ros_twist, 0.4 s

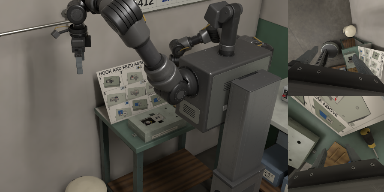R 562 -193 88, 0 0 -100, 76 -65 -1, 60. L 344 495 548, 0 0 -100, 86 -51 0, 110. Base. Camera -824 1043 1169, 69 -51 -52, -58 -81 2

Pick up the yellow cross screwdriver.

right_twist: {linear: {x: 0.156, y: -0.172, z: -0.022}, angular: {x: 0.00, y: -0.01, z: 0.71}}
right_gripper: {position: 0.060}
left_twist: {linear: {x: 0.000, y: 0.000, z: 0.000}, angular: {x: 0.00, y: 0.00, z: 0.00}}
left_gripper: {position: 0.110}
cmd_vel: {linear: {x: 0.000, y: 0.000}, angular: {z: 0.000}}
